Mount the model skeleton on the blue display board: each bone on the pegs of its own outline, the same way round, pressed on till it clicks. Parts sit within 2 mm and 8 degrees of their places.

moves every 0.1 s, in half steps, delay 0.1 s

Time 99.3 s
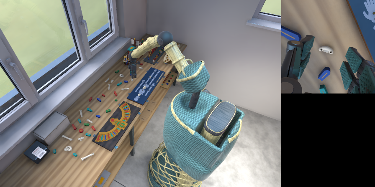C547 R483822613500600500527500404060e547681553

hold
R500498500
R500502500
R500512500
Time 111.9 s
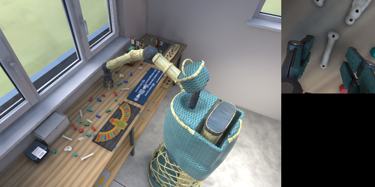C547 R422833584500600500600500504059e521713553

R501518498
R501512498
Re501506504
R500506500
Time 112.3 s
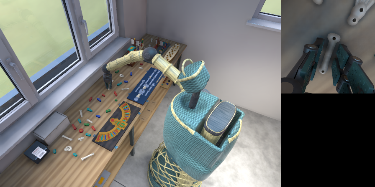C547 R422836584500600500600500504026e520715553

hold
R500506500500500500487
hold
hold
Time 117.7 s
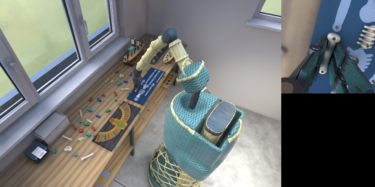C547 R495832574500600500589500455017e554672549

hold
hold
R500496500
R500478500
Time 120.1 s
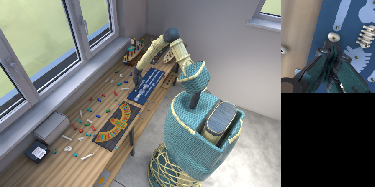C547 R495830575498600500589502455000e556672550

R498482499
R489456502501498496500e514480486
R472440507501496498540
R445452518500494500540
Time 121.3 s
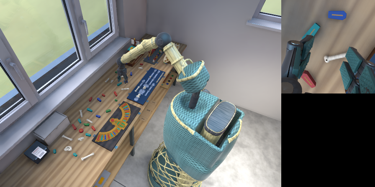C547 R456819589500600500594500466060e544684553

R408502533500492500500e453566513
R415502531502492501500e455566512
R423502526501494503500
R438508520501496503500
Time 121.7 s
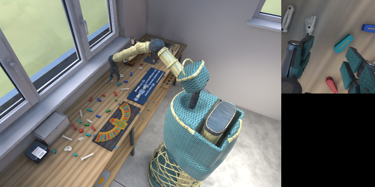C547 R436819596501600500596499472060e533698556

R452514517501496503500
R466516511
R480514508502498501500
hold
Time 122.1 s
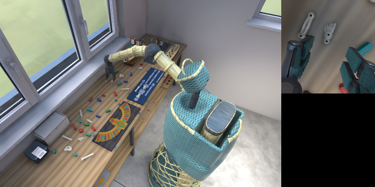C547 R427822599500600500597500474060e526709556

R498502499
hold
hold
R498510499500498500500
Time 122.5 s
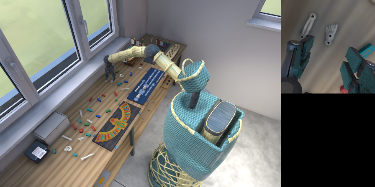C547 R426822599500600500597500475060e525711556

R498522499499498502475
R498534499499498502500
R500538500500498500471
R500538500
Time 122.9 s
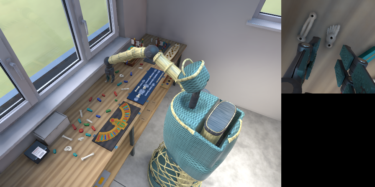C547 R426828599500600500597500476029e524713557

R500536500
R500532500
R500524500
R501516498
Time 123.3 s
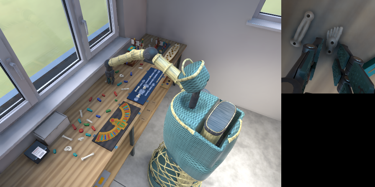C547 R426835599500600500597500477029e522718557

R501510498
hold
hold
R500506500500500500487
hold
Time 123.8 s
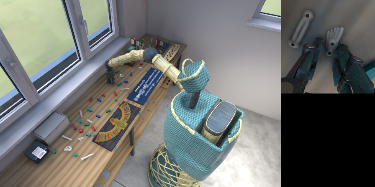C547 R426836599500600500597500477029e521719557

hold
hold
R500504500
R500492500500500500496
R500476500e511488506
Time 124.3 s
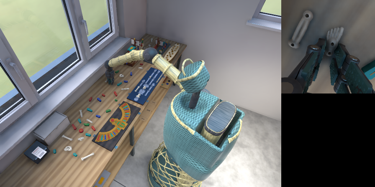C547 R426836599500600500597500477020e521719557

R501452498e516476503
R501442498e514468496
R500458500e508478496
Re503494499
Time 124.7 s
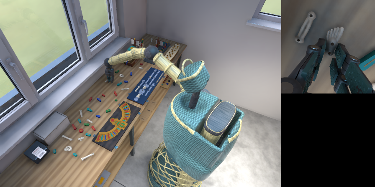C547 R426828599500600501597500477020e524714557

hold
R500500500
hold
hold
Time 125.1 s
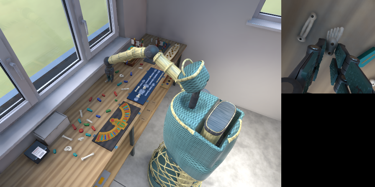C547 R426827599500600500597500477020e524713557

hold
hold
R499498497
hold
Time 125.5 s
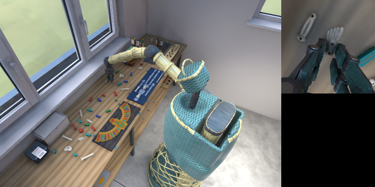C547 R426826599500600500597500477020e524713557

hold
hold
R515486505
R532474511499502502500
R556462522499504502500
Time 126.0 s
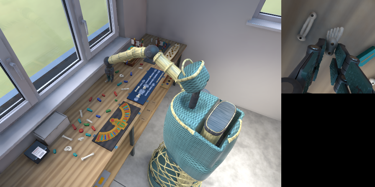C547 R427826599500600500597500477020e525712557

R577464529498506499500
R592478535498506499500
R601494538501506498500
R603500539501506498500e566458530
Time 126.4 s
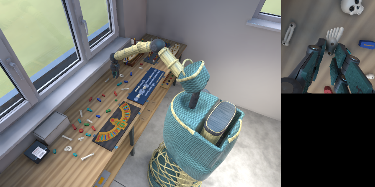C547 R442819605499600500596501473020e537700561

R603498539499506497500
R603498539498506499500
R603500539500506500500
R601498538501506498500e567472522
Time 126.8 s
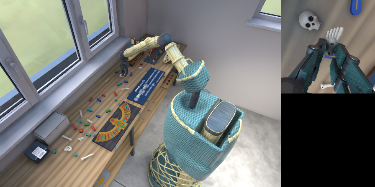C547 R465819614499600500595501468020e551691567

R600498540501506498500e568476524
R602500541501506498500e569478522
R603500539500506500500
R601500538500506500500
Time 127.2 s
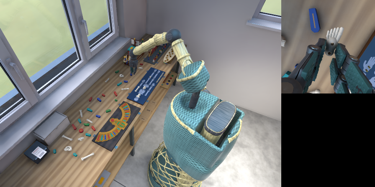C547 R487819622499600500593501464020e567685572

R601498538501506498500
R601498538499506497500
R601500538499506497500e570492518
R595500538501506498500e569494516
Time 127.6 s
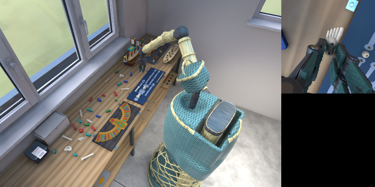C547 R509819630499600500592501460020e582681575

R588500533500504500500
R577498529500504500500
R571500527501504498500
R560504523501504498500
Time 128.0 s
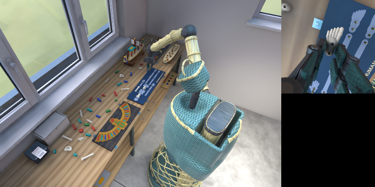C547 R529819638499600500590501457020e596680579

R549508517501504498500
R534516512
R519524507500502500500e508512513
R508524503e504512512
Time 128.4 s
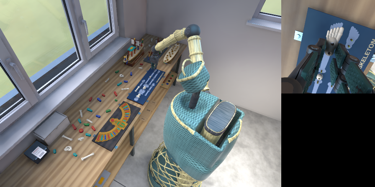C547 R540821642500600500589500454020e602680580

R504516501e500508506
R501506498e497504501
R499500497
hold
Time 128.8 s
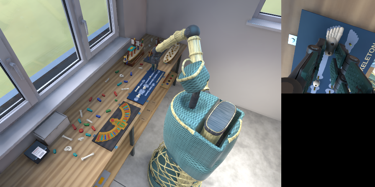C547 R541825643499600500589500454020e602683582

hold
R500510500
R500518500500498500500
R500522500
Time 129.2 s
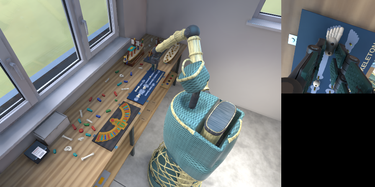C547 R541826642500600500589500454020e602683582

R500518500
R499512497
R499508497
R498508499
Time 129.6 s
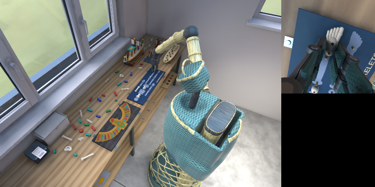C547 R541830643500600500589500455020e600685583

R500508500
R500506500
R501504498
hold
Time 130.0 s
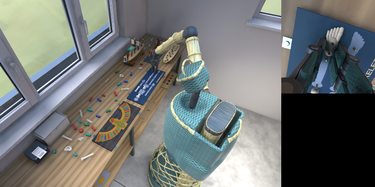C547 R541832643499600500589500455020e600686584

R500500500
hold
hold
R500500500501500498510
R500500500501500498505
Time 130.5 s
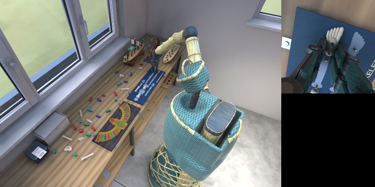C547 R541832642499600500589500455020e600686584

hold
hold
R501486498e513494498
R499466497
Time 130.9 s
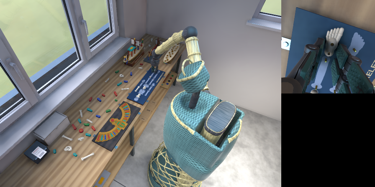C547 R541832643500600500589500455025e599686584

R499462497
R500476500
hold
hold
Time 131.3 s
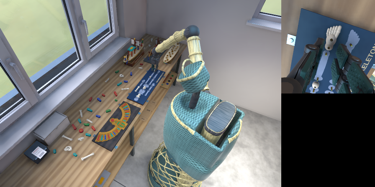C547 R541826642500600500589500455025e602683582

R501500498500500500475
hold
hold
hold
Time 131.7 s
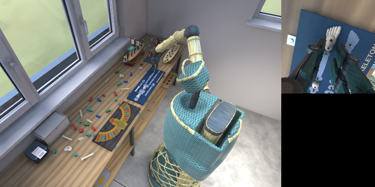C547 R541826643500600500589500455011e602683582

R500502500
R498510499
R498522499
R500532500
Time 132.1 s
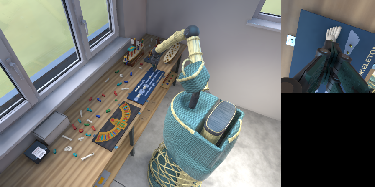C547 R541827643500600500589500455000e601684583

R500536500
R500540500
R502548501
R502550501
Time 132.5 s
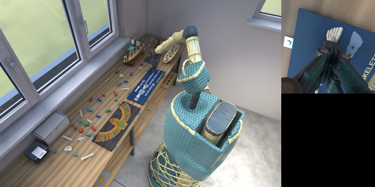C547 R541830643500600501589500455000e599686584

hold
hold
R502516501e520510509
R502484501495498502500
